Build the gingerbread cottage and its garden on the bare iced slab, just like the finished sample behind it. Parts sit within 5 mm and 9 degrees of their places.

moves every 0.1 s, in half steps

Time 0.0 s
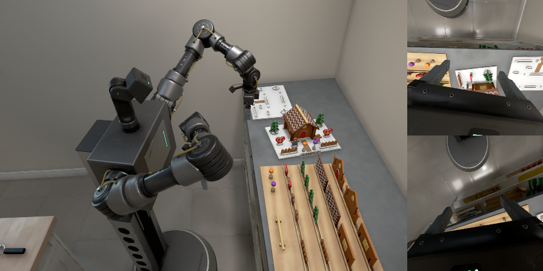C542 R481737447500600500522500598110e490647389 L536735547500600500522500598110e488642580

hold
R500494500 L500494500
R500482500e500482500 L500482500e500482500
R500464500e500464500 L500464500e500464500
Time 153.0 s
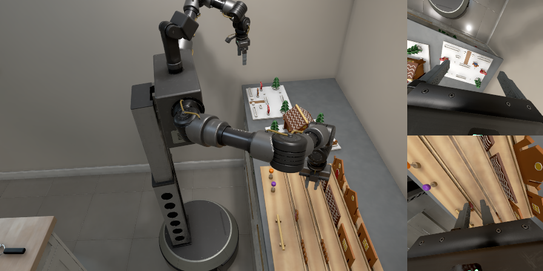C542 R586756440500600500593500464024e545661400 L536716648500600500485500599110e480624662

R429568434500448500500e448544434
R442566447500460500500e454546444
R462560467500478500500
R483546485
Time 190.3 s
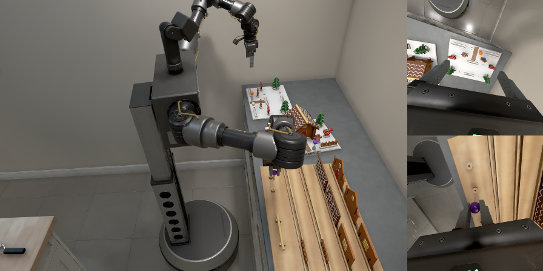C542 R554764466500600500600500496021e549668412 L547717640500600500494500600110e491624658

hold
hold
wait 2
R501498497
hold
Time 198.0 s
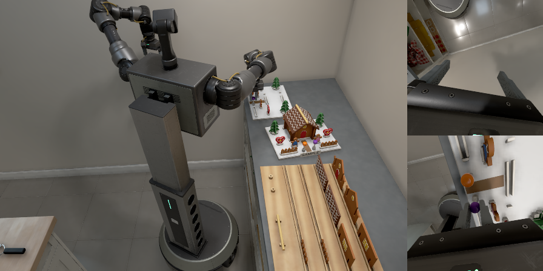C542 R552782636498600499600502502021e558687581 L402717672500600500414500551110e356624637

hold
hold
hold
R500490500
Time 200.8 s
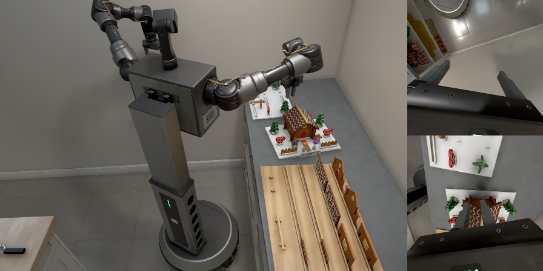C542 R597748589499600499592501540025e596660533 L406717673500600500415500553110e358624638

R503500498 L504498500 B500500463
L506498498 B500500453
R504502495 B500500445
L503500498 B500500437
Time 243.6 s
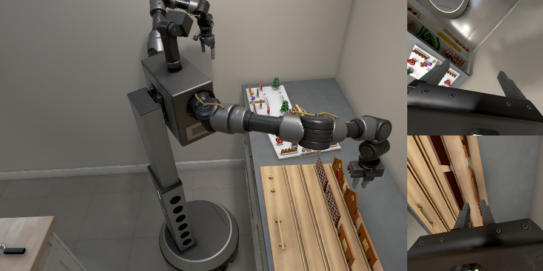C542 R630750433500600500600500495025e572662424 L487716671500600500452500588110e429624665

R499510503
R502524503
R502532503500498500500
R503530501
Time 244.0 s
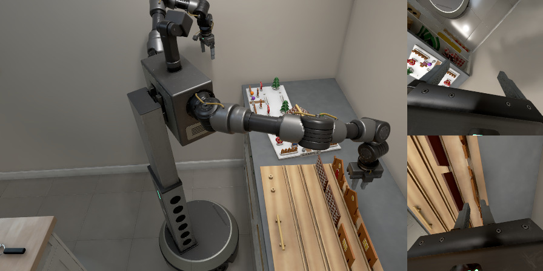C542 R630754434500600500600500496025e573664425 L487717672500600500452500588110e429624665

R500520500
hold
hold
hold
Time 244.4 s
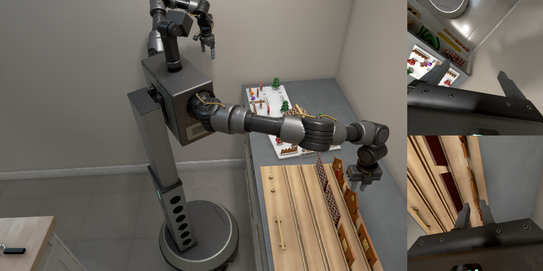C542 R630757433500600500600500496025e573666425 L487716672500600500452500588110e429624665

hold
hold
hold
R502500499
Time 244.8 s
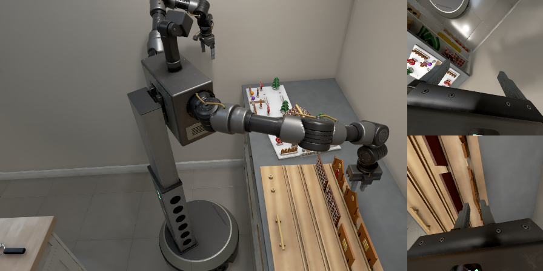C542 R631757433500600500600500496025e573666425 L487716672500600500452500588110e429624665

hold
hold
hold
R499512498
R499526498501500502500
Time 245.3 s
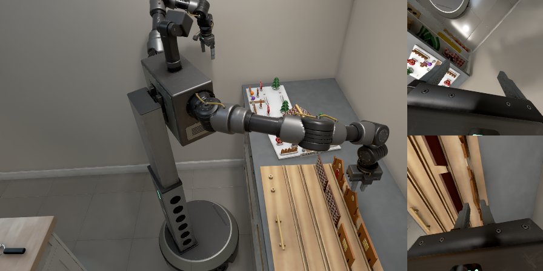C542 R631757433500600500600500496025e573666425 L487717672500600500452500588110e429624665

R499544498e506534506
R500554500
R499560498
R500556500
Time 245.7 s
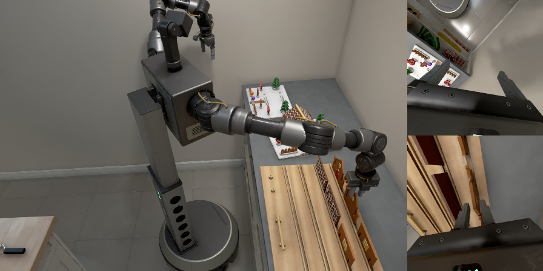C542 R631767433499600500600501496025e574673427 L487716672500600500452500588110e429624665

R500546500
R498532501
R498516501
hold
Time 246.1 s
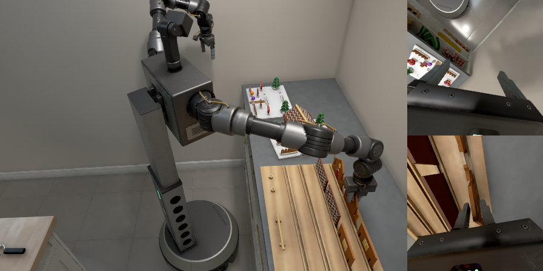C542 R630774433499600500600501496025e575677428 L487716672500600500452500588110e429624665

hold
R500500500500500500493
hold
R500500500500500500493
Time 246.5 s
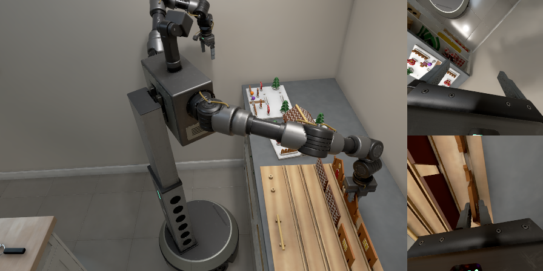C542 R630774433500600500600500496014e575677428 L487716672500600500452500588110e429624665

R499498498500500500493
R499498498500500500495
R500500500500500500497
R500500500500500500497
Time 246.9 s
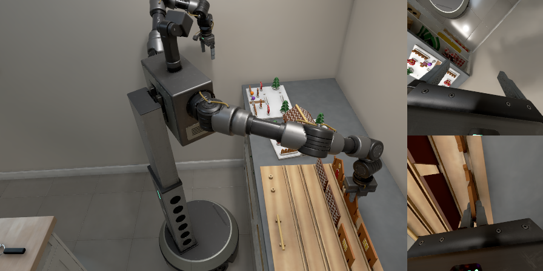C542 R630774433500600500600500496007e575677428 L487716672500600500452500588110e429624665

hold
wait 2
R500486500
R500470500
R499446503
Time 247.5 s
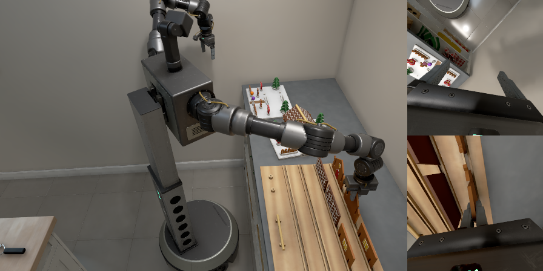C542 R631770433500600500600500496007e575675427 L487716672500600500452500588110e429624665

R500426507500502500500
R503410515500510500500
R505404526500520500500
R507404536500536500500
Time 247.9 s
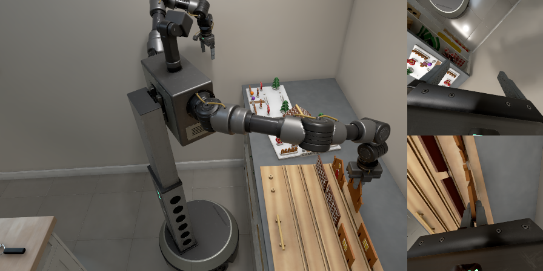C542 R631753437500600500599500487007e574667426 L487716672500600500452500588110e429624665

R508408545498546501500
R507416548498548501500
R508424545500542500500e508454531
R505444533500530500500e505458526
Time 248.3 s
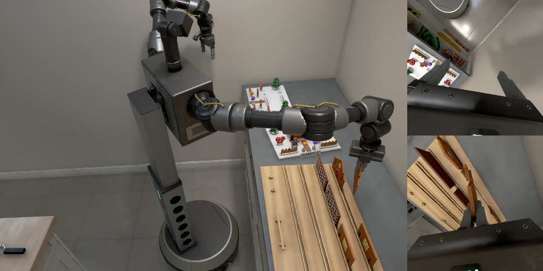C542 R633737445500600500591500458007e575659430 L487717672500600500452500588110e429624665

R504460521500518500500e504468521
R502480511e504486514
Re500494504
hold
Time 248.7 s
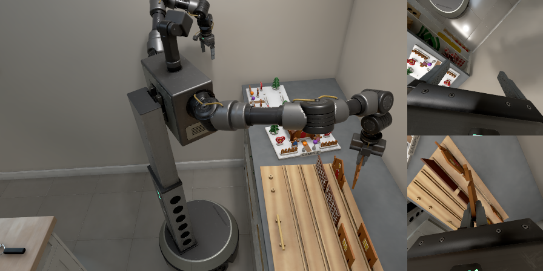C542 R633733448500600500588500453007e575654433 L487717672500600500452500588110e429623665

hold
hold
B500500502
B500500509
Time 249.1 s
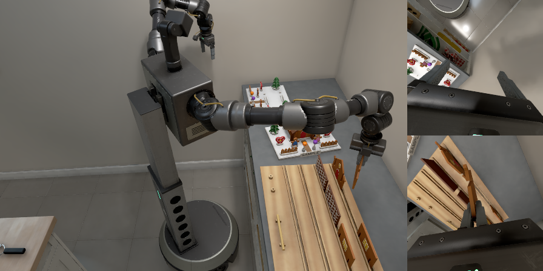C542 R633733448500600500588500453007e575654433 L486716672500600500452500588110e429623665

B500500519
B500500530
R499498506 L497502502 B500500539
L495502503 B500500548
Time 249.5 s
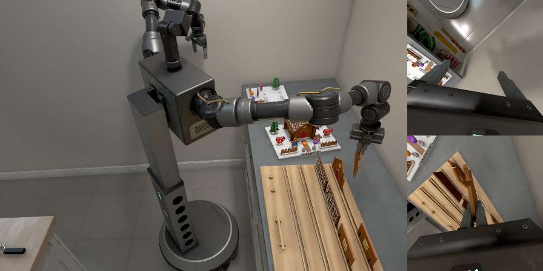C542 R640733466500600500592500462007e582654444 L472716675500600500444500583110e417623664

B500500556
L497500502 B500500563
R498498501 B500500568
L497498499 B500500574
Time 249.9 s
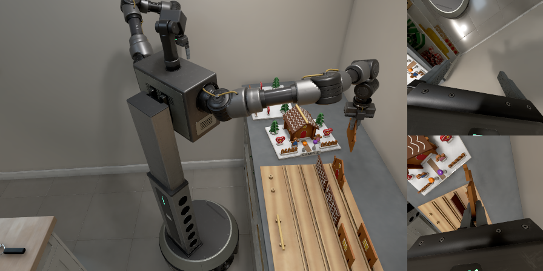C542 R646733505500600500598500480007e593654470 L441717678500600500429500571110e391624656

R499498503 B500500578
L497500499 B500500582
B500500583
B500500583
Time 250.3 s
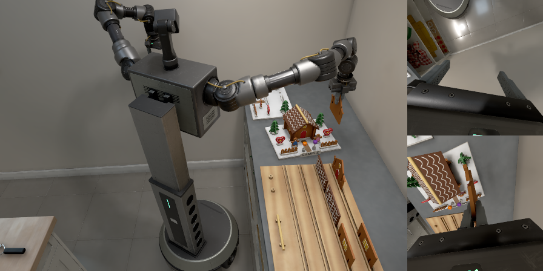C542 R644733554500600500600500504007e600654507 L404717673500600500414500552110e360624640

B500500581
B500500579
B500500575
B500500571
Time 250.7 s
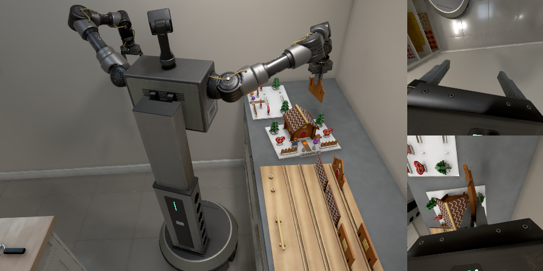C542 R630733599500600500596500527007e599654544 L370716659500600500405500531110e335624617

B500500564
B500500556
R501500497 B500500549
R502500496 B500500540
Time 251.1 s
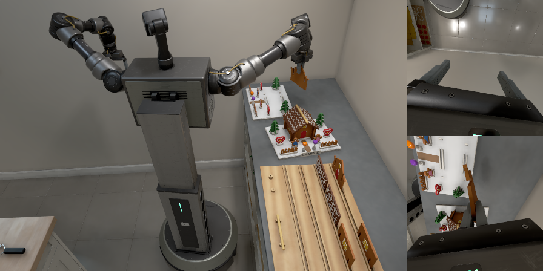C542 R615733627500600500591500542007e593654570 L348717645500600500401500515110e319624597

L503498501 B500500530
R503500498 B500500521
R503500498 B500500511
R504500495 L504500502
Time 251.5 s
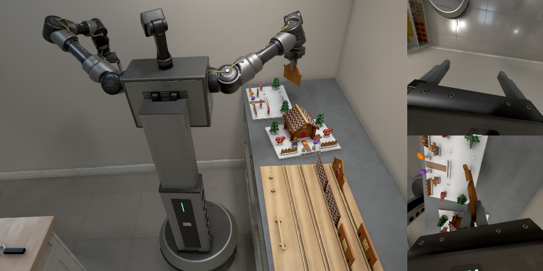C542 R609733636500600500588500547007e589654580 L342717640500600500400500510110e315624589

hold
R502500499
hold
L499500498
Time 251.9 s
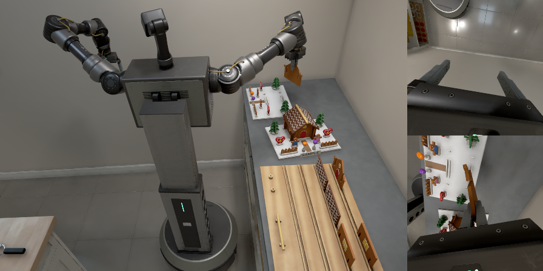C542 R610733636500600500588500547007e589654579 L342716641500600500400500510110e315623589

hold
hold
hold
R500502500
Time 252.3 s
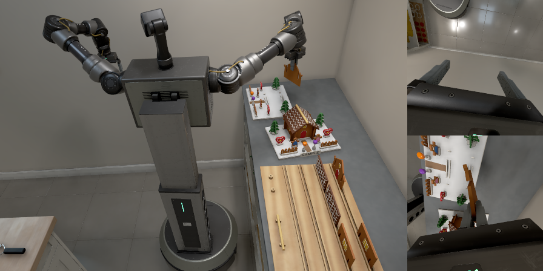C542 R610733636500600500588500547007e589654579 L342716640500600500401500510110e315623589

R495512503500504500500
R489528509500510500500
R482550516500522500500
R476570522500536500500
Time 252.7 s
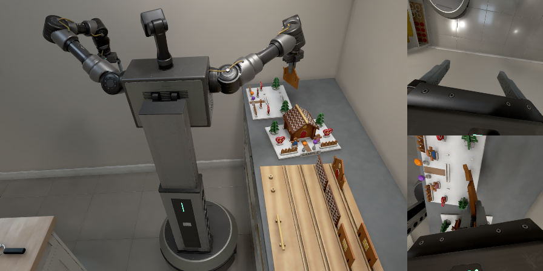C542 R607740638500600500593500537007e589657581 L342716640500600500401500510110e315623589

R472586527500548500500
R471594528500552500500
R473594525500542500500
R479584519502530499500
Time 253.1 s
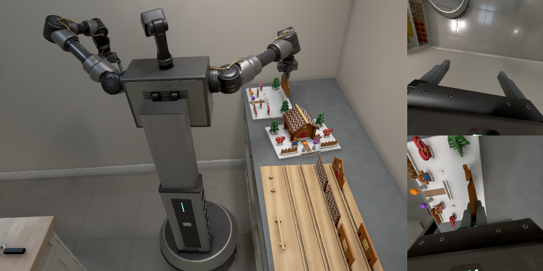C542 R602759643500600499600500507007e586668587 L342716641500600500401500510110e315623589

R488564510502516499500
R493544504
R498522501
R499508498
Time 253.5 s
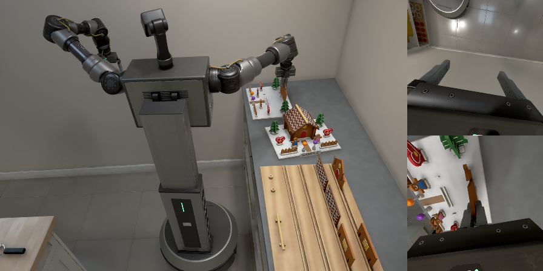C542 R601767644500600500600500502007e585675589 L342716640500600500401500510110e315623589

hold
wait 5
R498498501
hold
hold
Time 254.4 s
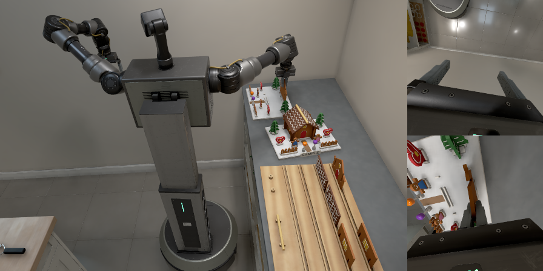C542 R600767644500600500600500502007e585675589 L342716641500600500401500510110e315623589

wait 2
R501502497
R501506497
R499510498
R500510500
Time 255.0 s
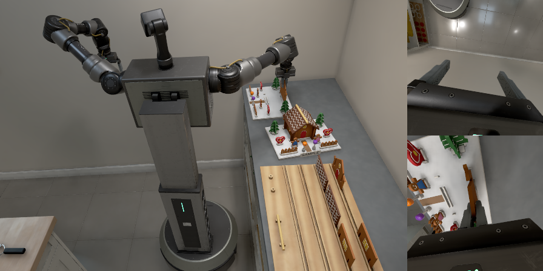C542 R601768644500600500600500502007e585675589 L342716640500600500401500510110e315623589

R499510498
R499508498
R499508498
R500508500
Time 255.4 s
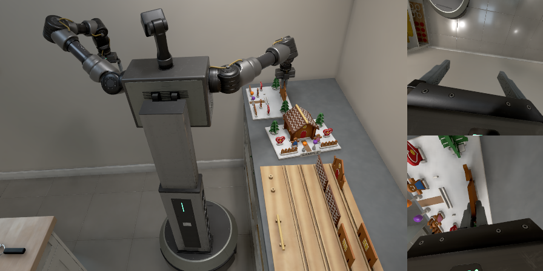C542 R600770644500600500600500502007e585676589 L342716641500600500401500510110e315623589

R500510500
R500510500
R500510500
R500508500
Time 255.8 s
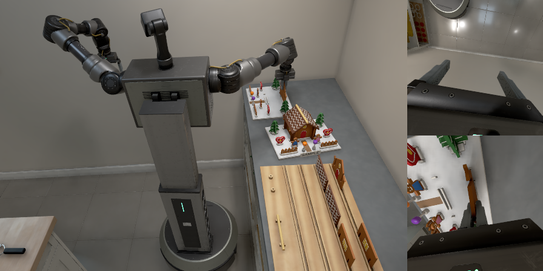C542 R600772644500600500600500502007e584678590 L342716641500600500401500510110e315623589

hold
hold
R500502500498500501517
hold
